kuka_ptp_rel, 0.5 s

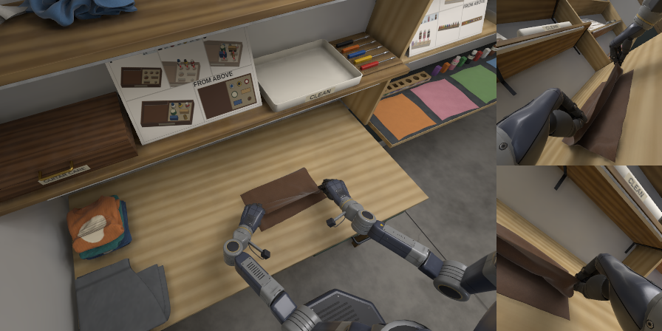R joints -22 8 -3 76 -64 -30 70, 585 -72 59, 57 -3 -82, 82 -4 57, 0, tips 14 47 124, 23 55 127, 4 50 125, -12 47 122, -28 49 109. L joints 35 30 -21 50 86 -66 -95, 594 213 60, 37 -44 -82, -53 63 -57, 0, tips 11 -46 123, 21 -47 125, 2 -52 128, -13 -47 121, -28 -49 109. Torso joints 677. Base. Camera 222 429 1063, 50 -22 -84, -42 -91 -1

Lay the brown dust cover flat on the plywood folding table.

R: PTP_REL {A1 -0.58, A2 -1.29, A3 -0.37, A4 -0.39, A5 -3.21, A6 -0.17, A7 3.82}
L: PTP_REL {A1 1.34, A2 -2.34, A3 0.14, A4 1.65, A5 -0.66, A6 -0.80, A7 -0.91}
